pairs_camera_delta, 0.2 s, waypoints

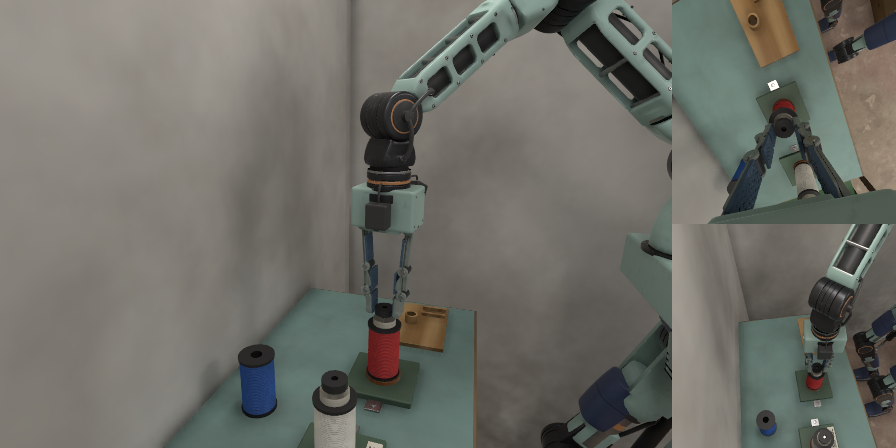R 77 120 641, 0 96 26, 89 12 -43, 30. Camera 437, 0 -96 -27

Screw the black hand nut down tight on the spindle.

position x=+0 y=-2 z=+1 rotation rx=+0.4 ry=+0.5 rz=+0.1 grip=-11
